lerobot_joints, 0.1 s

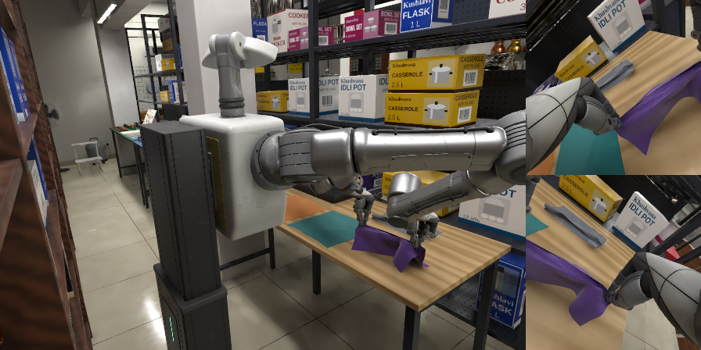R joints 78 73 -116 137 14 -61 112, 521 -240 88, 0 1 -100, 100 1 0, 0, tips 18 45 134, 18 61 135, 7 48 68, -11 47 60. L joints 73 30 -92 125 32 -93 114, 521 -31 89, 0 0 -100, -100 0 0, 0, tips 17 -42 135, 18 -57 136, 7 -49 68, -11 -47 60. Torso joints 729. Base. Camera -339 -766 597, 51 82 -28, 84 -54 -6
{"right_j1.pos": 77.6, "right_j2.pos": 73.0, "right_j3.pos": -115.6, "right_j4.pos": 136.8, "right_j5.pos": 14.5, "right_j6.pos": -60.8, "right_j7.pos": 111.7, "right_grip.pos": 0, "right_thumb_x.pos": 17.7, "right_thumb_y.pos": 45.2, "right_thumb_z.pos": 133.8, "right_index_x.pos": 18.1, "right_index_y.pos": 60.8, "right_index_z.pos": 135.4, "right_middle_x.pos": 6.9, "right_middle_y.pos": 48.4, "right_middle_z.pos": 68.1, "right_ring_x.pos": -11.0, "right_ring_y.pos": 47.0, "right_ring_z.pos": 60.0, "left_j1.pos": 72.7, "left_j2.pos": 30.2, "left_j3.pos": -92.5, "left_j4.pos": 124.6, "left_j5.pos": 32.1, "left_j6.pos": -93.3, "left_j7.pos": 114.4, "left_grip.pos": 0, "left_thumb_x.pos": 17.0, "left_thumb_y.pos": -41.5, "left_thumb_z.pos": 135.2, "left_index_x.pos": 17.8, "left_index_y.pos": -57.2, "left_index_z.pos": 136.0, "left_middle_x.pos": 6.8, "left_middle_y.pos": -48.6, "left_middle_z.pos": 67.7, "left_ring_x.pos": -11.1, "left_ring_y.pos": -46.9, "left_ring_z.pos": 60.3, "t1.pos": 728.9, "forward.pos": 0.0, "left.pos": 0.0, "turn_left.pos": 0.0}

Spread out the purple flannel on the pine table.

{"right_j1.pos": 80.2, "right_j2.pos": 74.2, "right_j3.pos": -115.2, "right_j4.pos": 137.3, "right_j5.pos": 17.8, "right_j6.pos": -60.2, "right_j7.pos": 110.0, "right_grip.pos": 0, "right_thumb_x.pos": 19.2, "right_thumb_y.pos": 58.5, "right_thumb_z.pos": 129.4, "right_index_x.pos": 20.0, "right_index_y.pos": 47.0, "right_index_z.pos": 130.6, "right_middle_x.pos": 6.9, "right_middle_y.pos": 48.4, "right_middle_z.pos": 68.0, "right_ring_x.pos": -10.9, "right_ring_y.pos": 47.1, "right_ring_z.pos": 60.0, "left_j1.pos": 74.3, "left_j2.pos": 31.0, "left_j3.pos": -91.1, "left_j4.pos": 124.9, "left_j5.pos": 34.4, "left_j6.pos": -93.3, "left_j7.pos": 113.6, "left_grip.pos": 0, "left_thumb_x.pos": 19.0, "left_thumb_y.pos": -60.6, "left_thumb_z.pos": 128.3, "left_index_x.pos": 20.7, "left_index_y.pos": -38.6, "left_index_z.pos": 129.8, "left_middle_x.pos": 6.8, "left_middle_y.pos": -48.6, "left_middle_z.pos": 67.6, "left_ring_x.pos": -11.0, "left_ring_y.pos": -47.0, "left_ring_z.pos": 60.3, "t1.pos": 729.0, "forward.pos": 0.0, "left.pos": 0.0, "turn_left.pos": 0.0}
